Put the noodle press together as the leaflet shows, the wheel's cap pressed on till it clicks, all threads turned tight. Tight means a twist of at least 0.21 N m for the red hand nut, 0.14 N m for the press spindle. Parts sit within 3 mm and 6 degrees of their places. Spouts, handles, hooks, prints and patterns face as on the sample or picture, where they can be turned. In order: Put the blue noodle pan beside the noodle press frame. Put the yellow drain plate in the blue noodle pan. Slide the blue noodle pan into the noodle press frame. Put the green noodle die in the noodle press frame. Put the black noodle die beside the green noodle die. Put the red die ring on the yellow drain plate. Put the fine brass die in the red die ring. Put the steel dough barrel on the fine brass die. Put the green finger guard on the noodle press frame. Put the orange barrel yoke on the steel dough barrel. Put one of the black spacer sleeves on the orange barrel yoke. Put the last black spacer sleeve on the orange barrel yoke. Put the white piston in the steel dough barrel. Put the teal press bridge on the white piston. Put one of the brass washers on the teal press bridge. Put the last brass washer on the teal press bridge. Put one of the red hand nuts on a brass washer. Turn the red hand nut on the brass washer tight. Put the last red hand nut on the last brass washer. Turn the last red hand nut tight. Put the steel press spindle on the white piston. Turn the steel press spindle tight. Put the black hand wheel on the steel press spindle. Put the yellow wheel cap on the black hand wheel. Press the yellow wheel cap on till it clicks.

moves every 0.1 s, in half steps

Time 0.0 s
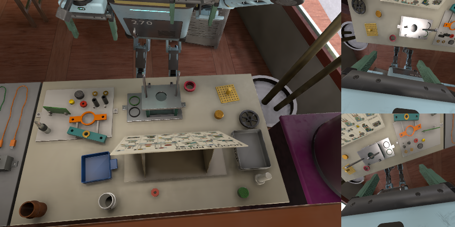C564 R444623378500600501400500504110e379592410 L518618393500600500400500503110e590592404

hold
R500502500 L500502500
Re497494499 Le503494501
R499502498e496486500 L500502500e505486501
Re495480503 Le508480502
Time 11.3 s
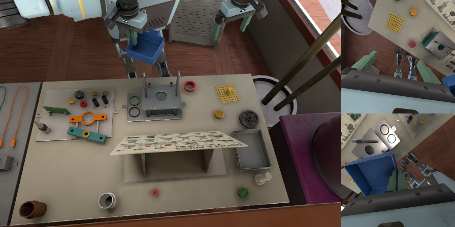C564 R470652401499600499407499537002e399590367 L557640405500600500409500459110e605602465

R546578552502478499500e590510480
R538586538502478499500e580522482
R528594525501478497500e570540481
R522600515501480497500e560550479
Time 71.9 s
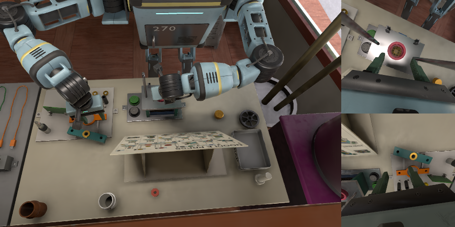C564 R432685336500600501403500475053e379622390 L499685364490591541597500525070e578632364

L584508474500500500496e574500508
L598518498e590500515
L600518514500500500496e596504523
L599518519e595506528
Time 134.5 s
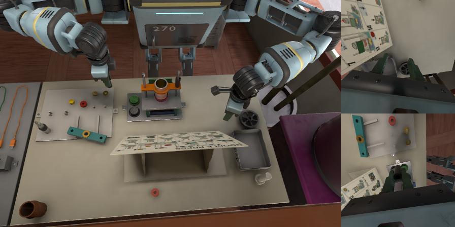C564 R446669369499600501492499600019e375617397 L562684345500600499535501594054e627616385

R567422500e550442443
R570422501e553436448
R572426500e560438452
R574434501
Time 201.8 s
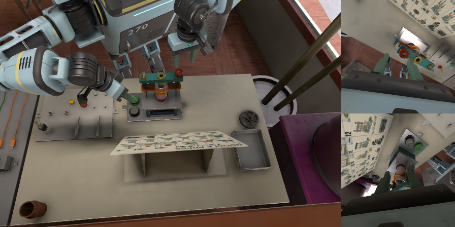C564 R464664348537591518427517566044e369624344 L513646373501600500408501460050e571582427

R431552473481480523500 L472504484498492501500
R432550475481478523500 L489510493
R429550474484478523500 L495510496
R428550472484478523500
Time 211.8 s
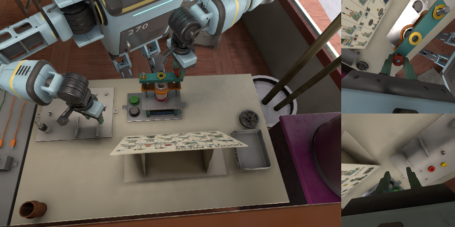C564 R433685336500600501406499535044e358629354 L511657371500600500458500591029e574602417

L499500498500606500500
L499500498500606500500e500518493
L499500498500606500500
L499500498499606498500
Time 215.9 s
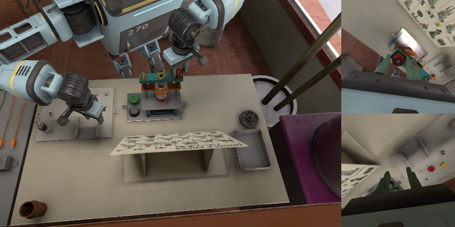C564 R433685336500600501406499535044e358629354 L511657371501600500423500437039e569588421

L500500500500390500500
L500500500500390500500e477464513
L500500500500394500500
L498498501500412500500
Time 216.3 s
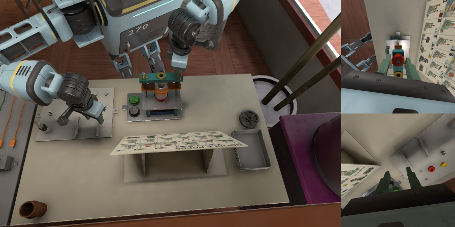C564 R433685336500600501406499535044e358629354 L511657371501600500494500400039e564581423

L497498499500442500461
L500500500500508500500e500500500
L502500499498574501500e518518494
L502500499500604500500
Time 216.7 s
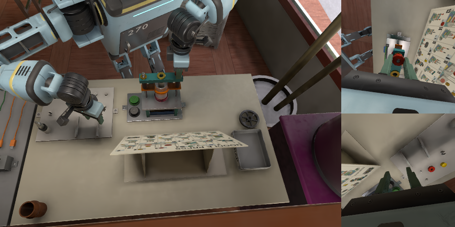C564 R433685336500600501406499535044e358629354 L511657371501600500492500400029e564581423

L502500499500606500500
L502500499500604500500e520532491
L502500499500608500500
L502500499500608500500e518532492
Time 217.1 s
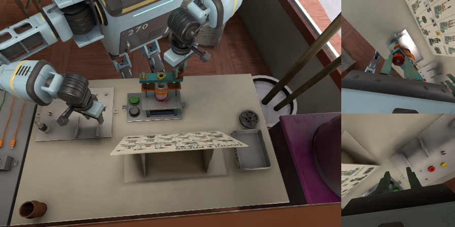C564 R433685336500600501406499535044e358629354 L511657371501600500423500437029e569588421

L501500497500606500500
L501500497500606500500e511528491
L501500497500606500500
L501500497500606500500e509526492
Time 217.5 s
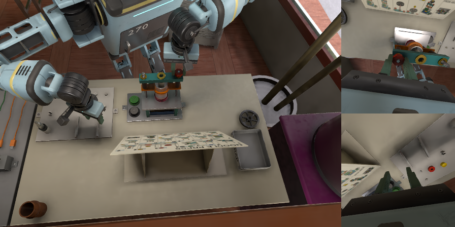C564 R433685336500600501406499535044e358629354 L511657371501600500401501512029e572595419

L501500497500606500500
L501500497500608500500
L501500497500606500500e505524493
L499500498500606500500
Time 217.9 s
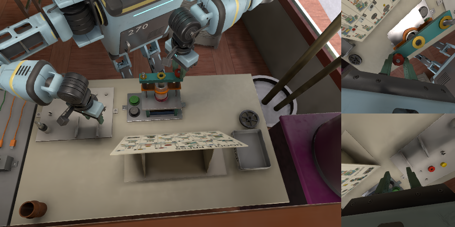C564 R433685336500600501406499535044e358629354 L511657371500600500440501580029e574601417

L499500498500606500500
L499500498502606499500e500518493
L499500498501606497500
L499500498500606500500
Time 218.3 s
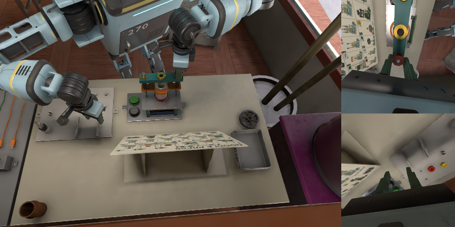C564 R433685336500600501406499535044e358629354 L511657371501600500516500599029e575606416

L499500498500606500500e501520495
L499500498500608500500
L500500500500608500500
L500500500500606500500e499518494
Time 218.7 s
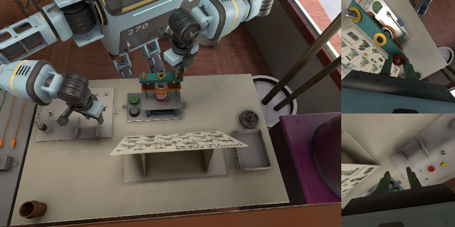C564 R433685336500600501406499535044e358628354 L511657371500600500583500556029e575611415

L500500500500606500500
L500500500499606498500e501512497
L500500500499606498500
L500500500501606497500
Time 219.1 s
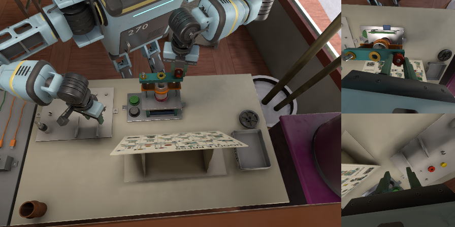C564 R433685336500600501406499535044e358629354 L511657371500600499598500479029e575614414

L502500499501600497500e498510497
L502500499499562498500
L502500499499522498500
hold
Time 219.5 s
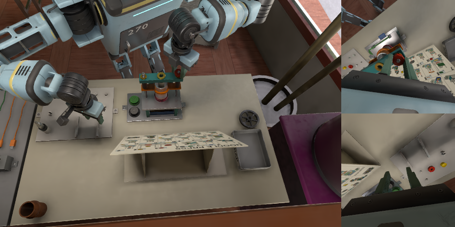C564 R433685336500600501406499535044e358629354 L511657371500600500577500436029e575616413

hold
L502500499499452498510
L502500499499406498500e499484503
L502500499500390500500
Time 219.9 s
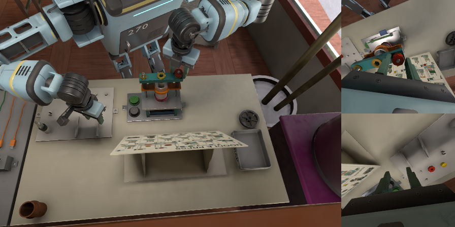C564 R433685336500600501406499535044e358629354 L511657371501600499594499466039e575614414

L501500502500390500500e500482504
L500500500500392500500
L500500500500390500500e498478504
L500502500500388500500
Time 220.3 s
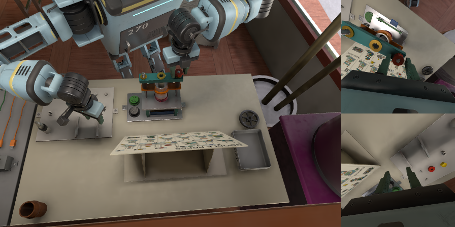C564 R433685336499600501406499535044e358629354 L511658371501600500589499547039e575611415

L500498500500390500500
L498500501498390501500e499478505
L500500500498390501500
L501500502500392500500
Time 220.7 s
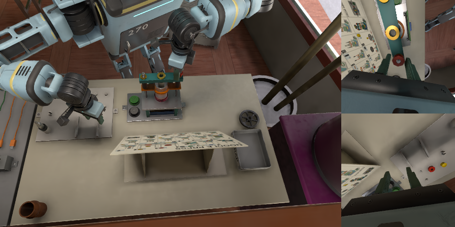C564 R433685336500600501406499535044e358629354 L511658371501600499524500597039e575606416

L500498500500390500500e493476504
L500500500500390500500
L500500500500390500500e494476506
L500502500501390502500
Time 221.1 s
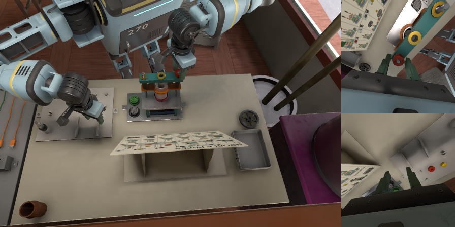C564 R433685336499600501406499535044e358629354 L511658371501600500445501583039e574602417

L498498501500390500500e493470508
L500498500500392500500
L500500500500392500500e492470509
L500502500500390500500
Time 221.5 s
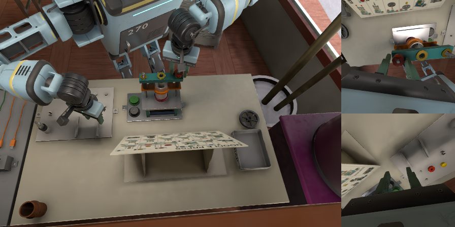C564 R433685336499600501406499535044e358629354 L511658371501600500401501515039e572595418

L498498501498390501500
L498500501498390501500e491468512
L500500500500390500500
L500500500500392500500e483466510
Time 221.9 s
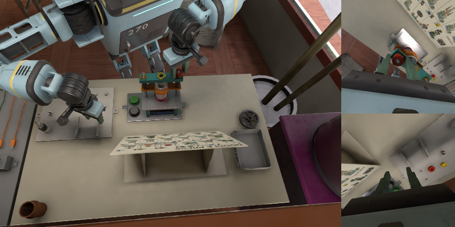C564 R433685336500600501406499535044e358629354 L511657371501600500423500437039e569589420

L500500500500390500500
L500500500500390500500e479466512
L500500500500394500500
L500498500500412500500
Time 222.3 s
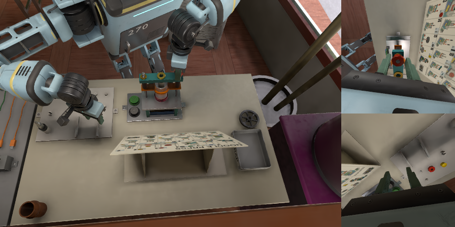C564 R433685336500600501406499535044e358629354 L511658371501600500494500400039e565582423

L500498500500442500461e486478508
L500500500498508501500
L500502500500574500500
L500502500500602500500e524534489
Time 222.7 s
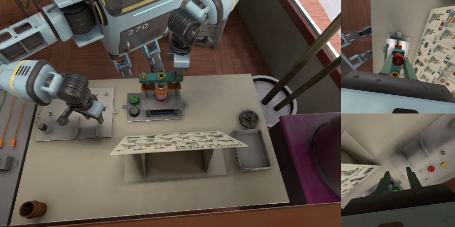C564 R433685336500600501406499535044e358629354 L511657371501600500493500400029e565582423

L500502500500608500500
L500502500500610500500e519534489
L500502500501608502500
L500502500500608500500
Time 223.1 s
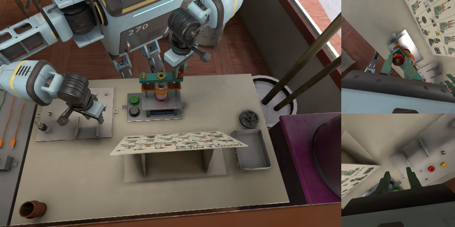C564 R433685336500600501406499535044e358629354 L511657371501600500423500436029e569589421

L500502500500608500500e513530490
L500502500500606500500
L500502500500606500500
L500502500502606499500e508530491
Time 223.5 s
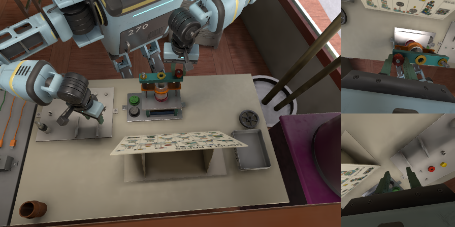C564 R433685336500600501406499535044e358629354 L511657371500600500401500512029e572596419

L500502500502606499500
L501502497500606500500e506520494
L501502497500606500500
L501502497500606500500
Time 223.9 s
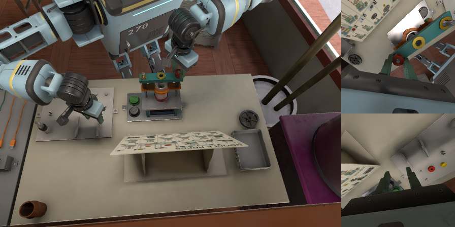C564 R433685336500600501406499535044e358628354 L511657371500600500440500580029e574601417

L501502497500606500500
L501502497499606498500e503520494
L501502497499606498500
L501502497499606498500
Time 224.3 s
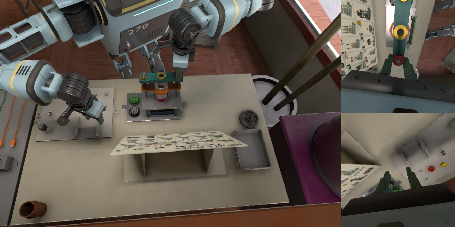C564 R433685336500600501406499535044e358629354 L511657371500600500517500599029e575606416

L502502499499606498500e502516496
L501502497499606498500
L501502497499606498500
L501502497499606498500e500516496
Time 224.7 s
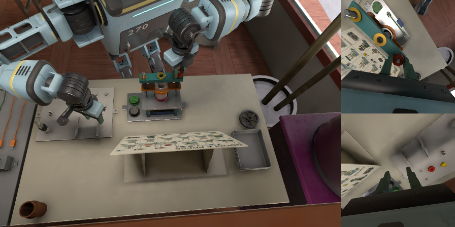C564 R433685336500600501406499535044e358629354 L511658371500600500583500556029e575611415

L502502499499608498500
L502502499499608498500
L502502499499606498500e497514495
L502502499499606498500
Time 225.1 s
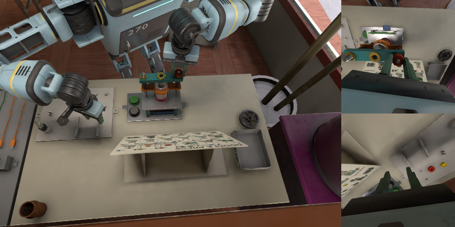C564 R433685336500600501406499535044e358629354 L511658371500600500598500479029e575615414

L502502499499598498500
L502502499499560498500
L502502499499522498500
hold
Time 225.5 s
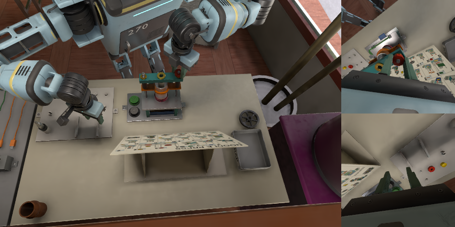C564 R433685336500600501406499535044e358629354 L511658371500600500577500437029e575617413

hold
L502502499499458498510e498488501
L502502499499414498500
L501500497499398498500e500480504
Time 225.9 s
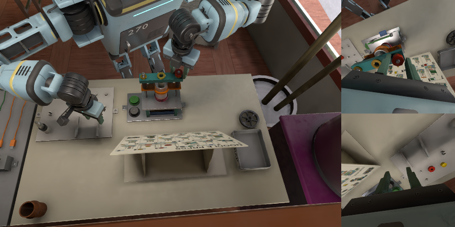C564 R433685336500600501406499535044e358629354 L511658371500600500593500464039e575616414

L500498500500398500500
L498500501498398501500
L500500500500400500500e500482504
L500500500500400500500
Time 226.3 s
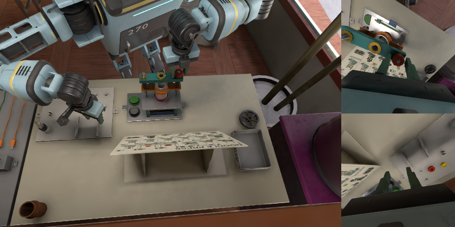C564 R433685336500600501406499535044e358629354 L511658371501600500592500539039e575612414

L500500500500398500500
L500500500500398500500e499478505
L500500500500398500500
L500498500500398500500
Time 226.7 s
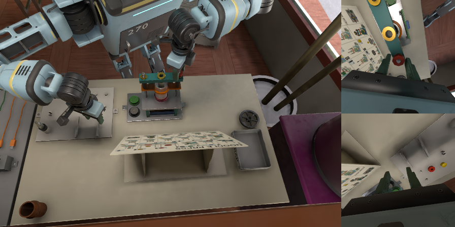C564 R433685336500600501406499535044e358628354 L511658371501600500538500592039e575607415

L500500500500400500500e500484504
L500500500500398500500
L500500500500398500500e497478506
L500500500498398501500
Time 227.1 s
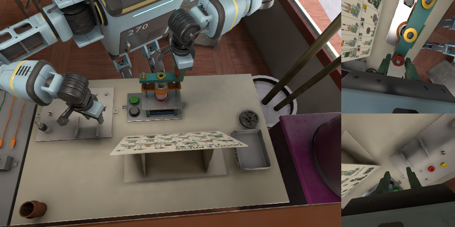C564 R433685336500600501406499535044e358629354 L511658371501600500463500593039e574604416

L500500500500398500500e494476506
L498498501500398500500
L500500500500398500500e495476507
L500500500500398500500
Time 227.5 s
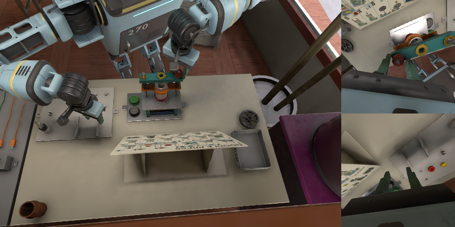C564 R433685336500600501406499535044e358629354 L511658371501600500409501540039e573598418

L500500500500398500500e494472510
L500500500500400500500
L498500501498400501500
L498500501498398501500e490470510
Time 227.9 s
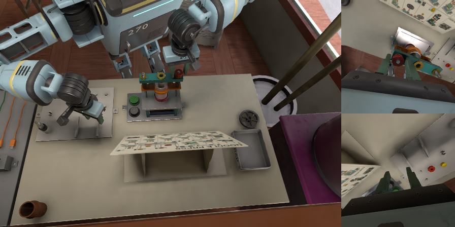C564 R433685336500600501406499535044e358629354 L511658371501600500406501466039e571593419

L500500500500400500500
L500500500501416502500
L500500500501444502461e492482507
L502498499500508500500
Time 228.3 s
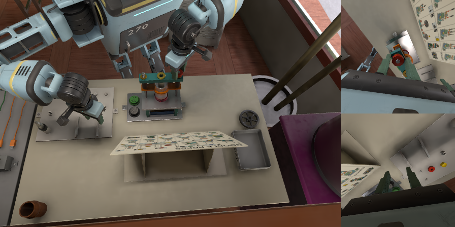C564 R433685336500600501406499535044e358629354 L511658371500600500443500418034e569588421

L500500500500570500500
L500500500500596500500
L500500500500602500500e512526493
L500500500500602500500
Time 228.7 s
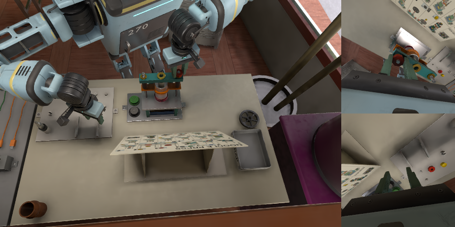C564 R433685336500600501406499535044e358629354 L511658371501600500405500467029e571593419

L500500500500602500500
L500500500500604500500e508524493
L500500500500602500500
L500500500500602500500
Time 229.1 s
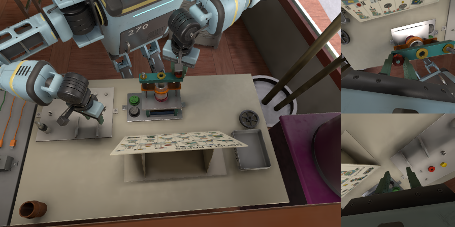C564 R433685336500600501406499535044e358629354 L511658371501600500410501543029e573599418

L500500500500602500500e506522494
L502500499500602500500
L502500499500602500500
L502500499500602500500e504518495
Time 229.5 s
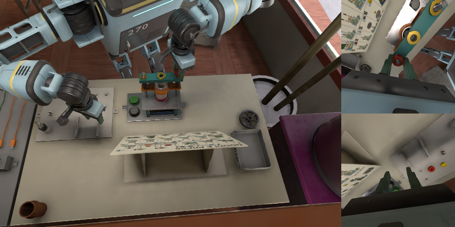C564 R433685336500600501406499535044e358629354 L511658371501600500466500594029e574604416

L502500499500602500500
L502500499500602500500
L502500499500602500500e501520495
L502500499499602498500
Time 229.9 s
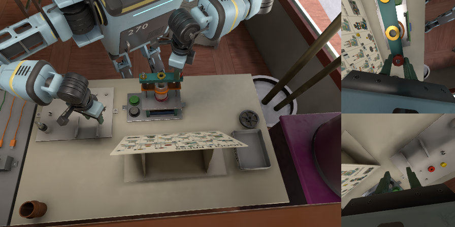C564 R433685336500600501406499535044e358629354 L511658371500600500541500591029e575609415

L502500499499602498500e500514496
L501500497499602498500
L501500497499602498500
L501500497499602498500e501514497
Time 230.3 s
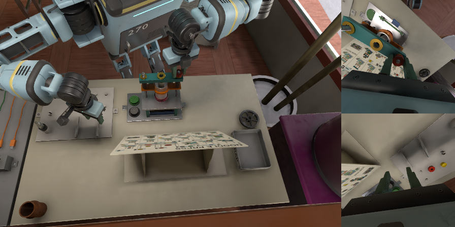C564 R433685336500600501406499535044e358629354 L511658371500600500593500536029e575613414

L501500497499602498500
L501500497499604498500e498510497
L501500497499596498500
L501500497499558498500
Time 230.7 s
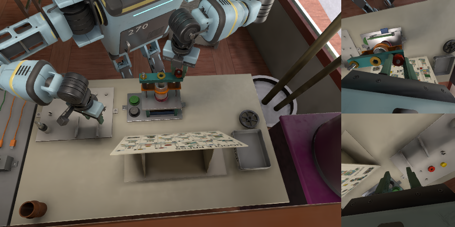C564 R433685336500600501406499535044e358629354 L511658371500600500592500462029e575616414

L501500497499520498500
hold
hold
L501500497499500498515
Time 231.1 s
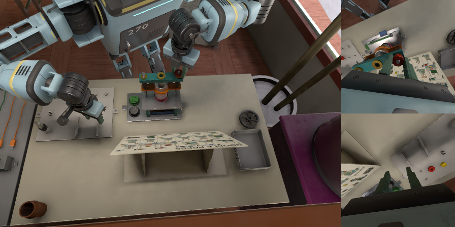C564 R433685336500600501406499535044e358629354 L511658371500600500589500454029e575616413

hold
hold
hold
hold
hold
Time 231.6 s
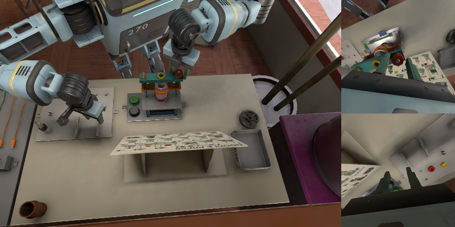C564 R433685336500600501406499535044e358629354 L511658371501600499589499453044e575616413

L500494500
L500484500
L500466500
L502456499500498500500
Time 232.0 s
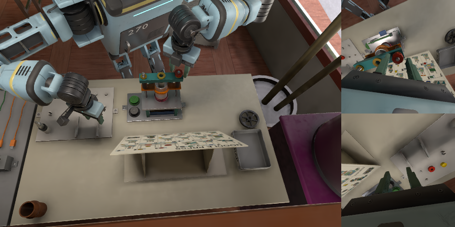C564 R433685336500600501406499535044e358629354 L511654371501600499589499453044e575614413

L516462500500486500500e507472512
L532472503500474500500
L544486504500468500500
L553498504500464500500
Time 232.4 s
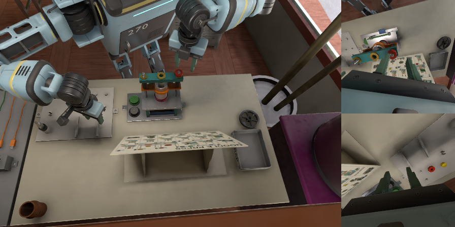C564 R433685336500600501406499535044e358629354 L517648371501600499595499469044e578610417

L555504503501464502500
L553506504500466500500
L554508506500464500500
L551508505500464500500
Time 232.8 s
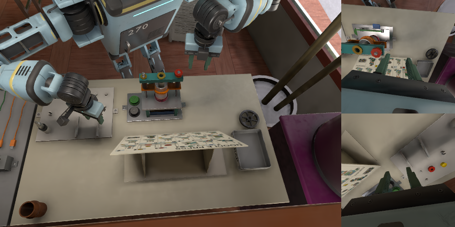C564 R433685336500600501406499535044e358629354 L529649372500600500600500496044e585611424

L553510504500466500500e527498531
L553512504500466500500
L551510505500464500500
L551510505500464500500
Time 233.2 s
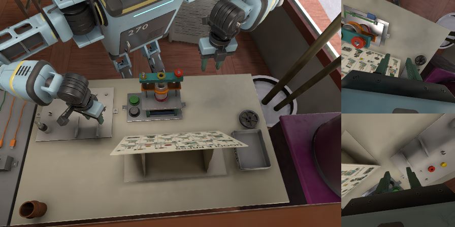C564 R433685336500600501406499535044e358629354 L541651373500600499597500523044e591612431

L553510504500466500500
L553510504500466500500
L553510504500466500500
L553510504500464500500
